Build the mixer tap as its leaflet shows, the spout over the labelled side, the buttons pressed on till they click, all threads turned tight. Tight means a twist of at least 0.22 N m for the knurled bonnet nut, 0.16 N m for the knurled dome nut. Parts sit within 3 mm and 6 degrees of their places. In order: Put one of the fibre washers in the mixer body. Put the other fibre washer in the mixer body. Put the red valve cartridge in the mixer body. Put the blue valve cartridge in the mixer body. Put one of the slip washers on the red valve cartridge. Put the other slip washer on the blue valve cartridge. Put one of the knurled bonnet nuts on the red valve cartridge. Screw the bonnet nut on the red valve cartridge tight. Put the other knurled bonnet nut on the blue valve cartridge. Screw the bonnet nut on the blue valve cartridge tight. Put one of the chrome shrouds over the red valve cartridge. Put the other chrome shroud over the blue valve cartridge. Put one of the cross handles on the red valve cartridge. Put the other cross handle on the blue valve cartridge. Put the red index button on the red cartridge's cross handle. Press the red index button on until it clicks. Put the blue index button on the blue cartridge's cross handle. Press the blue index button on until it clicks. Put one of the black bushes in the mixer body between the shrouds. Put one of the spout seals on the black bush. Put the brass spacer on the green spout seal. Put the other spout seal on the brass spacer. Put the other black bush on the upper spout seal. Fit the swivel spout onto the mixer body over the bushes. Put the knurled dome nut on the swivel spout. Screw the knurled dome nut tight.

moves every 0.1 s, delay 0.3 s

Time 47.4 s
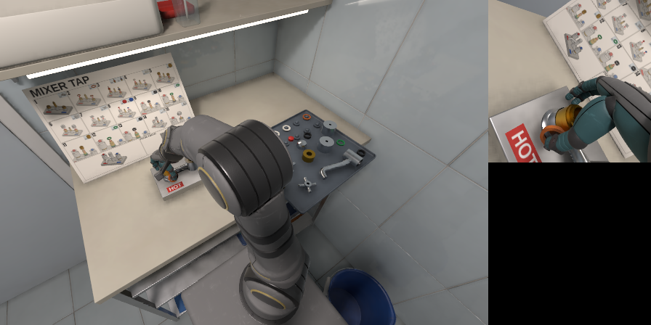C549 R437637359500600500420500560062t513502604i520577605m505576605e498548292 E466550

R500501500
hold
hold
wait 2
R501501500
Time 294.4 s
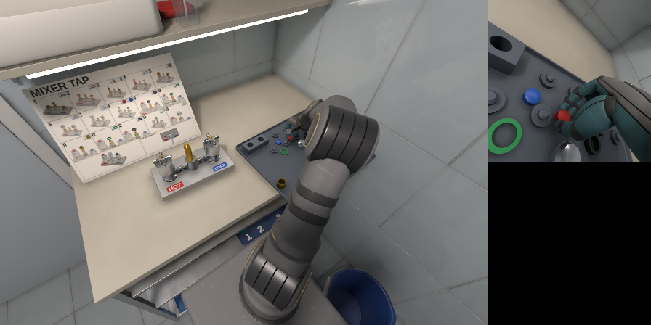C549 R543642404500600500481500598015t513525604i520552606m505553605e534557313 E466550

R483463493500492500500t500508498
R471458487500489500500
R459458481500486500500t501508498m499497499
R450460477500484500500
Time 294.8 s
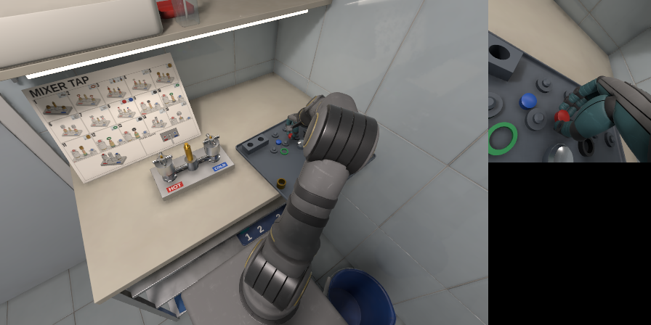C549 R542636404500600500478500598015t513525604i520552606m506553605e531555310 E466550

R445464475499483500500
R442467474499483500500
R440471473499483500500
R438474472500483500500
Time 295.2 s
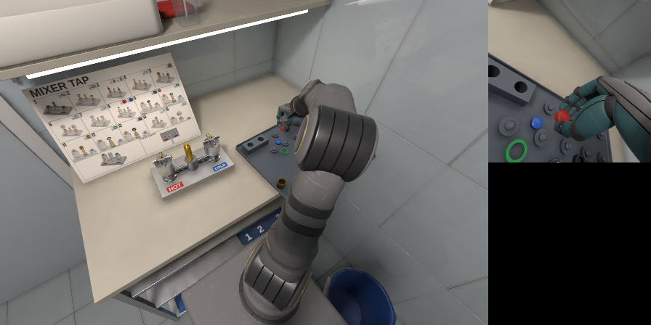C549 R528622398500600501463499593015t512525604i520552606m505553605e524549301 E466550

R438476472500483501500
R437478472500482501500
R437480472499482501500
R436482471499482500500
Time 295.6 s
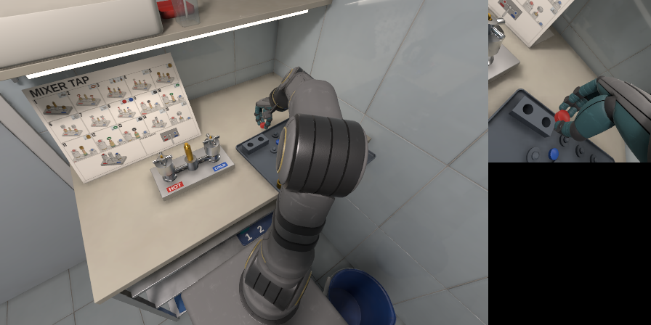C549 R509613389501600501446500584015t512525604i520552606m505553605e516546292 E466550

R436484471499482500500
R436485471500482500500
R435488471500482500500
R435490471500482500500
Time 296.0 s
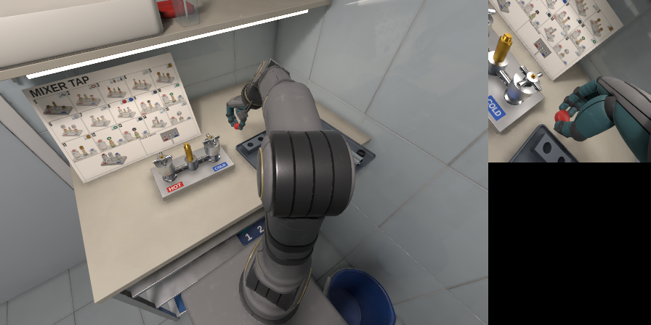C549 R488606379500600500430500572015t512525604i520552606m505553605e511545285 E466550

R435493471499482501500
R435496471499482501500
R439500473499482501500
R444506475500483500500
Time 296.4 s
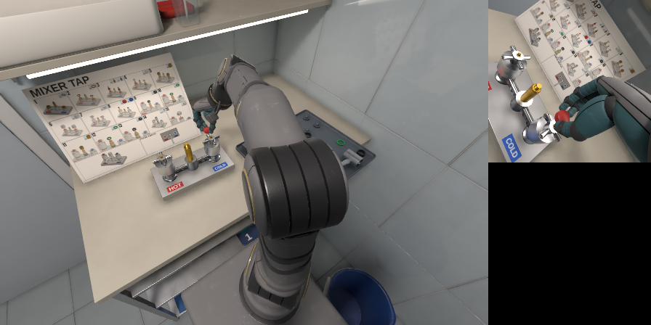C549 R466602370501600500417500556015t512525604i520552606m505553605e509545283 E466550

R454512479500485501500
R466518485500487501500
R478520490500490501500
R489520496
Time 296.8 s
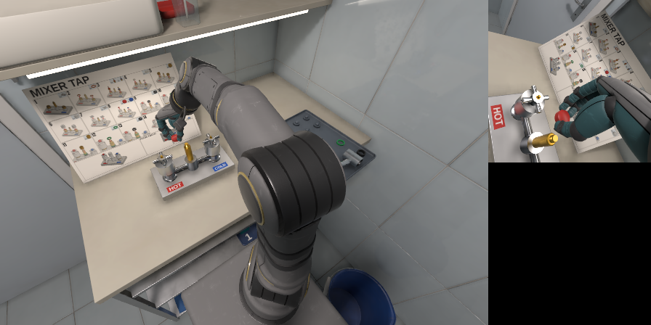C549 R446603361501600500408501538015t512525604i520552606m505553605e509545287 E466550

R496515499
hold
R500503500
hold
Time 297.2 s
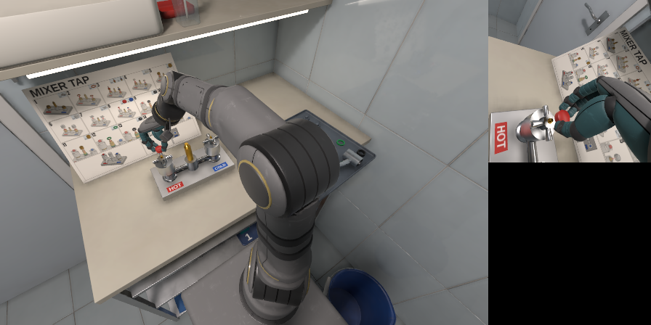C549 R439609357500600500404500528015t512525604i520552606m505553605e509546291 E466550

hold
hold
hold
hold
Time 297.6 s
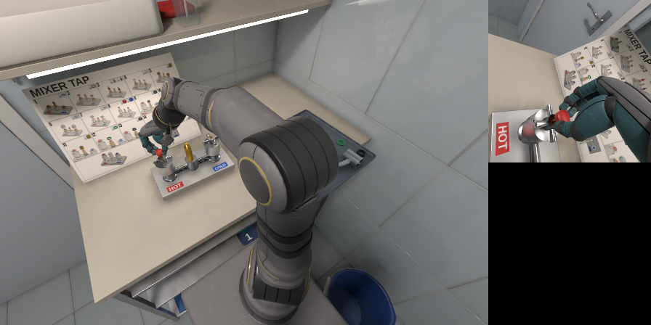C549 R439611357500600500404500528015t512525604i520552606m505553605e509546291 E466550

R501500501
hold
hold
R501500501
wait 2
R500503501
R500506501
R500509501
R500509500
R500507500
hold
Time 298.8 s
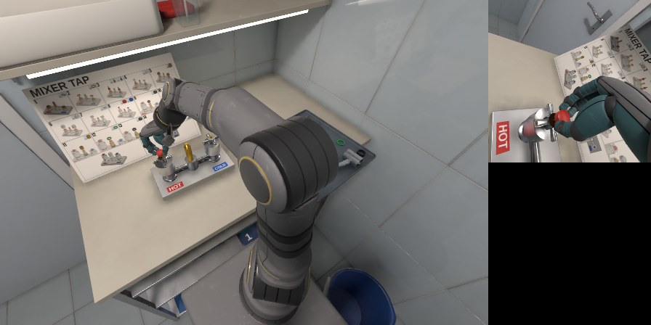C549 R439612357500600500404500528015t512525604i520552606m505553605e509546292 E466550

hold
hold
Rt501506499i499496499
Rt500502500i500499500m500499500
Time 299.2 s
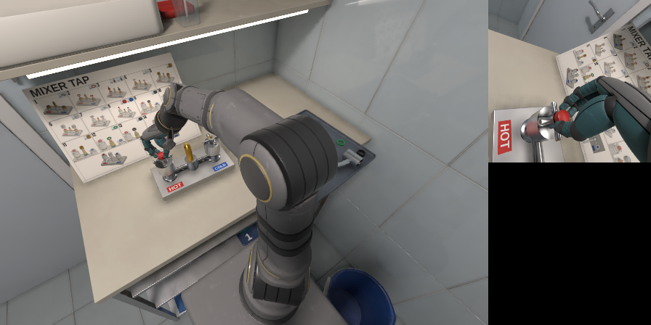C549 R439614357500600500404500528015t512525604i520552606m505553605e509546292 E466550

Rt500499500i500501500m500501500
Rt500499500i500501500m500502500
Rt500498500i500502500m500502500
Rt500498500i500503500m500503500
Rt500496500i500504500m500504500
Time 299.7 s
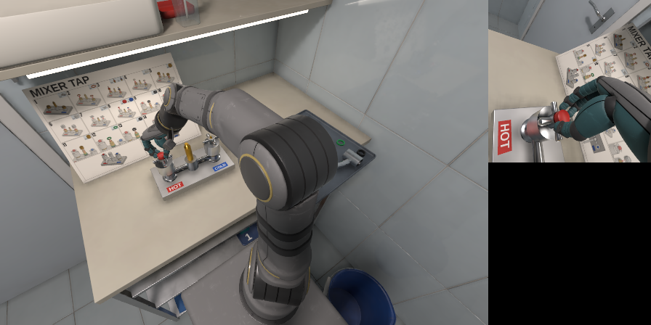C549 R439614357500600500404500528017t512523604i520553606m505554605e509546292 E466550

Rt500497500i500506500
Ri500504499
Rm500501500
R500499501
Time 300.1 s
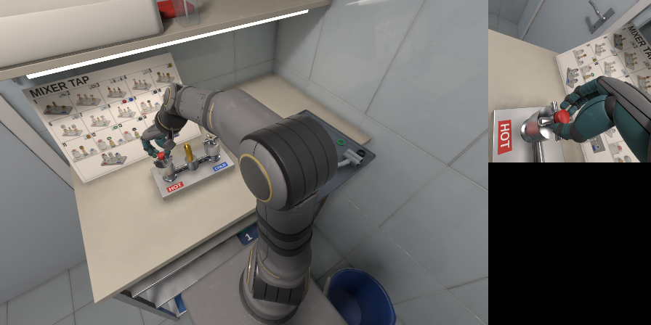C549 R439614357500600500404500528024t512520604i520557606m505558605e509546292 E466550

R500496501
R500492501t501500500
R500490501
R500490501
R500493501
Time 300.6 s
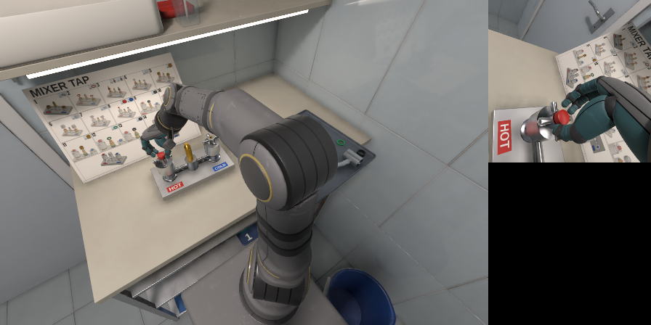C549 R439613357500600500404500528027t512520604i520559605m505559605e509546292 E466550

hold
R500499501500500499500
hold
hold
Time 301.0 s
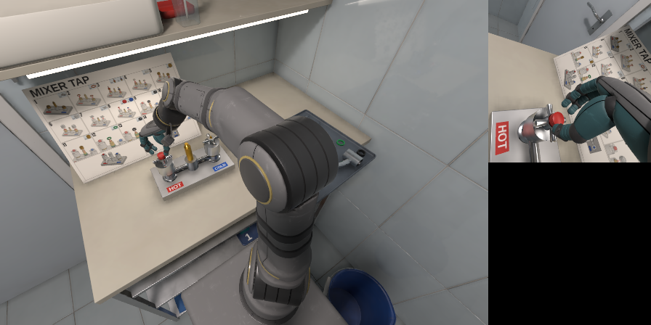C549 R439610358500600500404500528027t513520604i520559605m505559605e509546291 E466550

hold
hold
Rt500505500i500496500m501496500
hold
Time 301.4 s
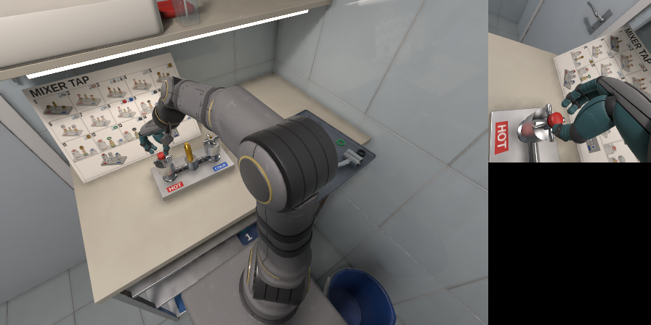C549 R439610358501600500404500528027t513520604i520559605m505559605e509546292 E466550

Rm500496500
Rt500504500i500496500m500495500
Rt500504500i500496500
Rt500504500i500496500m500495500
Rt500504500i500496500m500495500
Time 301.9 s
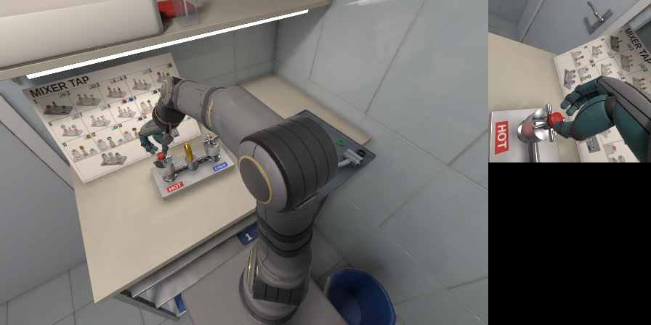C549 R439610358500600500404500528017t513525604i520555605m505554605e509546292 E466550

Rt500504500i500496500
Rt500504500i500496500m500497500
Rt500502500i500499500
Rt500509497i499496499m500495498
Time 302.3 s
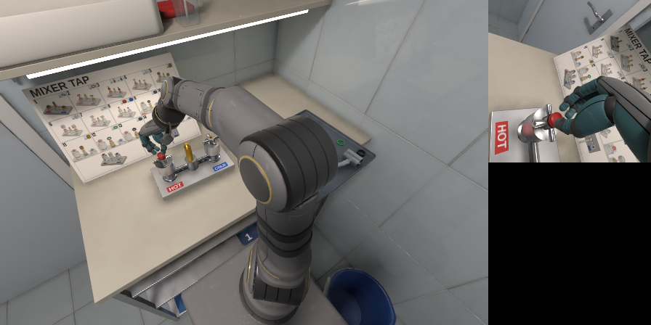C549 R439610358500600500404500528007t513529604i520550605m506548605e509546292 E466550

Rt500501500i500499500m500499500
R501501500t500507498i499497499m500497499
R501502500t500497501i500500501m500502501
R501504500
R500506501
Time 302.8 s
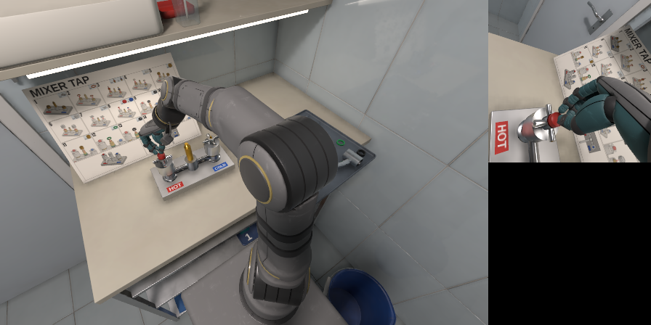C549 R439610358500600500404500528000t513535603i520547605m506545604e509546292 E466550

R500507501
R500508501
R500510501m500502501
R500512501t500499501
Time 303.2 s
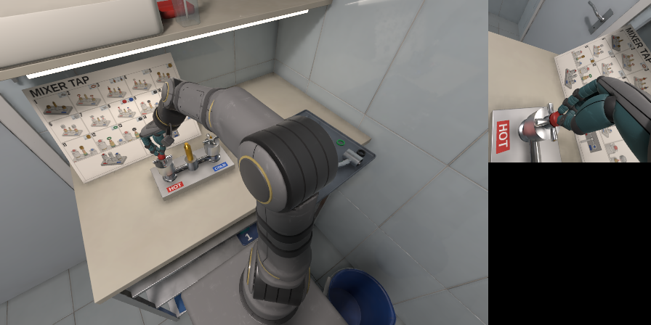C549 R439612358500600500404500528001t513533604i520547606m505545604e509546292 E466550

R501512501m500502502
Rt499499501m500503502
R500510501i500499499
R500507501m500503502
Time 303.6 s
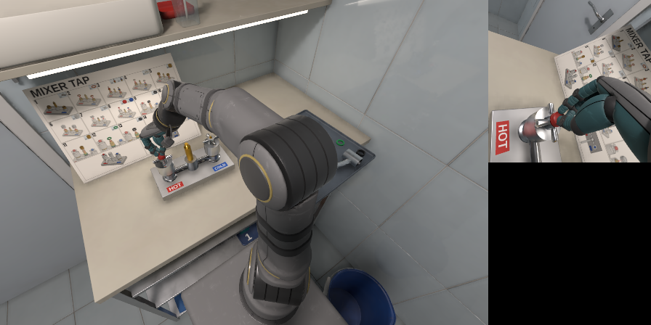C549 R438612358500600501404500528001t513533604i520547606m505545604e509546293 E466550

R500502501t499497500
R500497501m500503503
R500495501m500504503
R501495501
Rt500501500
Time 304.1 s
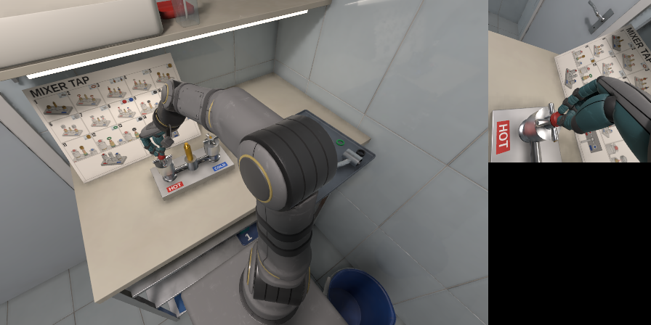C549 R438612358501600500404500528000t513533604i520546605m505546604e509546292 E466550

Ri500500501m500499499
R500499501m500498498
hold
R500499501t500497500i500503500m500501499
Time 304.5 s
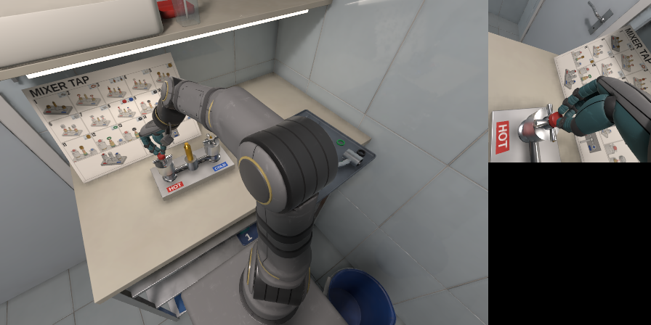C549 R439610358501600500404500528004t512531604i520546605m505549607e509546291 E466550

R501495501500502500500t500492500i500509500m500508500
R504489502500504500500t501488500i500513500m500512500
R510484505500509500500i500510500
R517482508500513500500
R526483513500518500500t500497500
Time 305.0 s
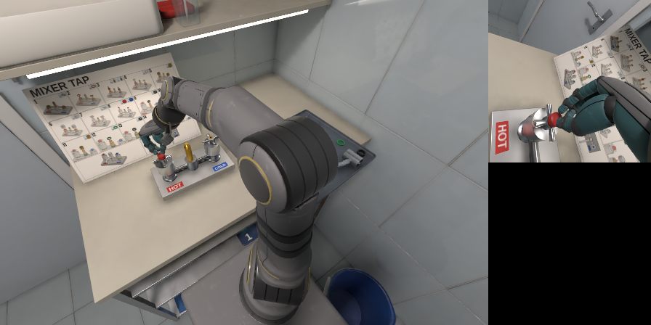C549 R439610358501600500404500529011t512528604i520551606m505551605e509546291 E466550

R534486516500521500500
R541490520500523500500e494499478
R545494521500524500500
R548498523500525500500
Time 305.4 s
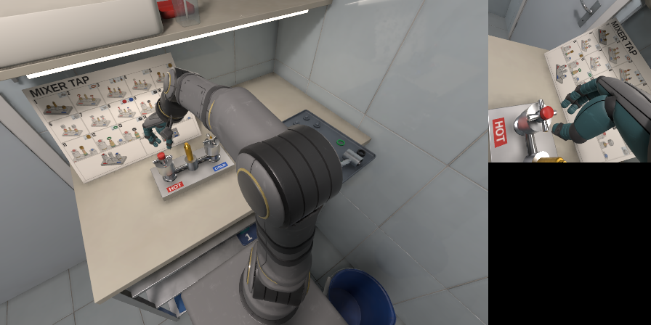C549 R445604360500600500410500543027t513520604i520559606m505559605e509545284 E466550

R549500523500526500500
R550502524500526500500
R550504524500526500500
R550507523500525500500
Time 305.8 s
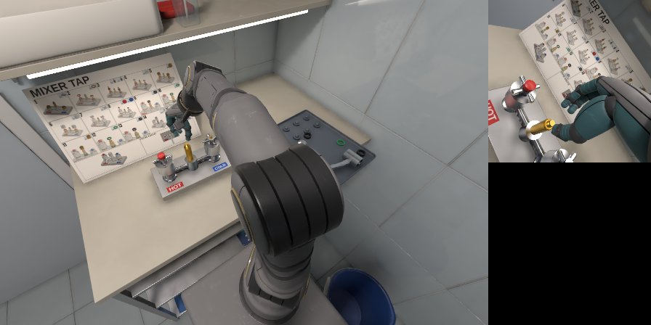C549 R459602367500600500425500566027t513519604i520559606m505559605e506545279 E466550

R551508524500525499500
R551510524500525499500
R551511524500526499500
R550513524500526500500
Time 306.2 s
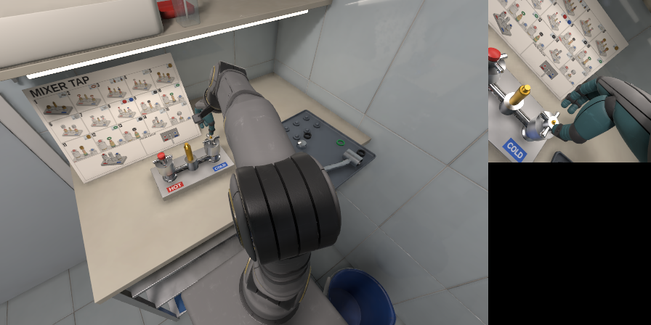C549 R476604375500600500447500585027t513519604i520559606m505559605e506545278 E466550

R550514523500526500500
R550516523500525500500
R550518523500525499500
R549520524501525499500
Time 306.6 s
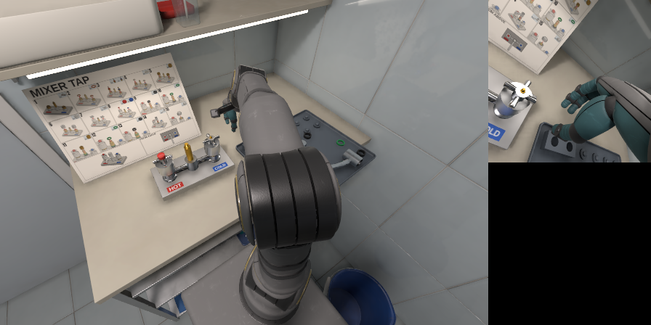C549 R493607382500600499475500597027t513519604i520559606m505559605e508545282 E466550

R549522524501526499500
R548524523501526500500
R546528522500525500500
R542531520500524500500
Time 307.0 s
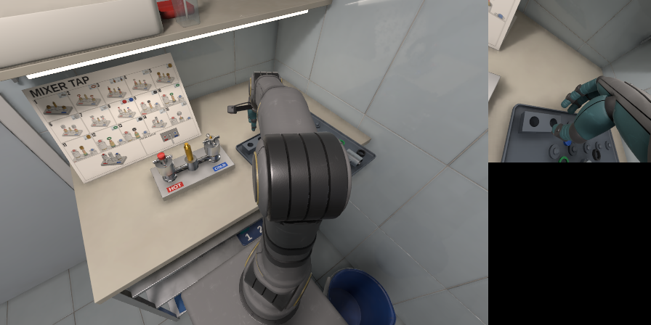C549 R509614390500600499503501600027t513519604i520559606m505559605e514545290 E466550

R537534517500523499500
R528535513501519499500e513510527
R519534509501515499500
R510529506501510500500
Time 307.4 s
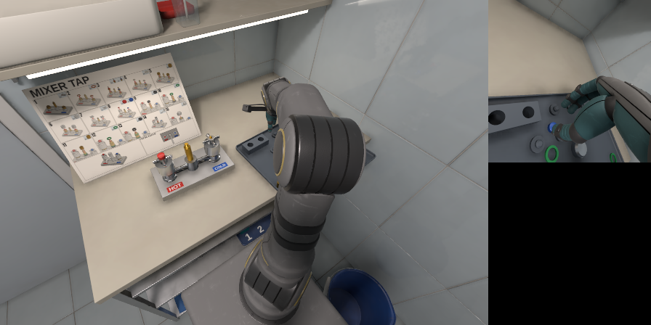C549 R524623397499600499531501595027t513519604i520559606m505559605e520548299 E466550

R504522503
R502514501
hold
R500502500
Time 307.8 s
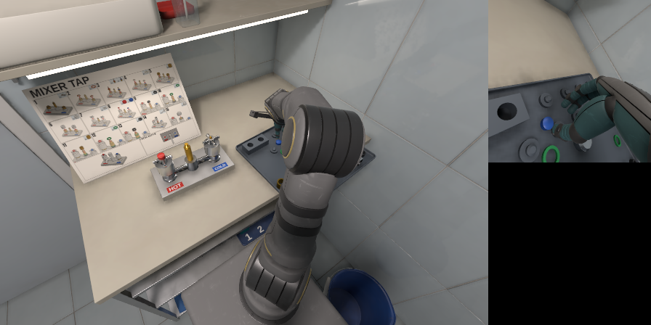C549 R531634400500600500547500589027t513519604i520559606m505559605e523551306 E466550

hold
hold
hold
R499502500
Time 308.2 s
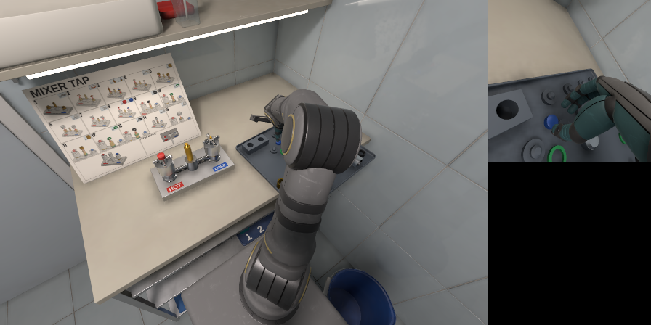C549 R531636400500600500547500588027t513519604i520559606m505559605e523551307 E466550

R499506500
R499511499
R499515500
R500515500
R499513500
R500508500
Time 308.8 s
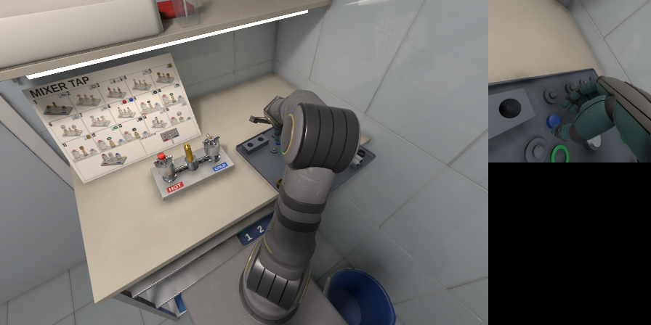C549 R531638399500600500547500588027t513519604i520559606m505559605e523552308 E466550

R500504500
hold
hold
hold
